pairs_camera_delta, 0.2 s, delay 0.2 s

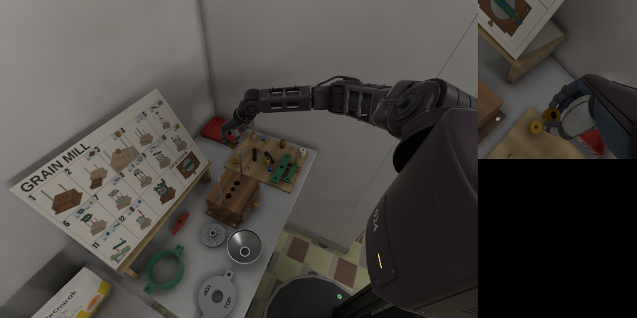R -25 -58 873, 13 73 67, -91 -17 38, 17, tips 13 23 105, 20 53 105, 5 53 105, -8 33 50, -18 33 45. Base. Camera 742, -4 -67 -74

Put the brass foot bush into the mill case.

position x=-23 y=+66 z=-99 rotation rx=+5.2 ry=-2.8 rz=-0.9 grip=-15 thumb thumb_x=+2 thumb_y=+21 thumb_z=-7 index index_x=-1 index_y=-11 index_z=-3 middle middle_x=+0 middle_y=-10 middle_z=-4 ring ring_x=+0 ring_y=+1 ring_z=-2 little little_x=+0 little_y=+1 little_z=-1 | base forward=+0 left=+0 turn_left=+0.0
